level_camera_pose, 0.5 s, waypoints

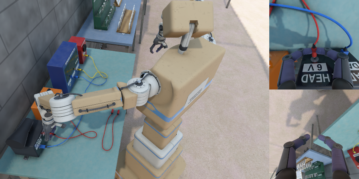R 223 835 1241, -12 97 22, -88 0 -47, 23, tips 0 -20 146, 0 19 147. L -380 999 592, -10 100 1, -12 0 -99, 6, tips 0 12 128, 0 -11 129. Base. Camera 1037, 6 71 70, 100 -8 0
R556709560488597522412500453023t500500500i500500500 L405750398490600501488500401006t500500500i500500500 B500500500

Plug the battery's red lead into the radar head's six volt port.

Rt500499500 L401749399483598502489500401000t500481486i500530477
